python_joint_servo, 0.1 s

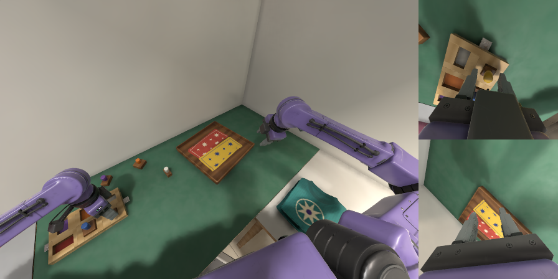R joints 129 92 62 125 -70 -98 -14, 466 -385 185, 41 -5 -91, -89 20 -41, 49. L joints 73 74 99 124 -66 -104 30, 413 279 52, 0 0 -100, -80 -60 0, 48. Torso joints 680. Base. Camera 127 -25 618, 66 -22 -72, -32 -95 0
right.servo_j([2.254, 1.601, 1.082, 2.187, -1.229, -1.703, -0.241])
right.gripper.move(0.049)
left.servo_j([1.269, 1.288, 1.725, 2.161, -1.144, -1.813, 0.515])
left.gripper.move(0.048)
torso.move(0.680)
base.move(0.000, 0.000, 0.000)

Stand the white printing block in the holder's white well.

right.servo_j([2.253, 1.600, 1.081, 2.185, -1.229, -1.701, -0.243])
left.servo_j([1.365, 1.196, 1.734, 2.128, -1.019, -1.931, 0.617])
left.gripper.move(0.050)
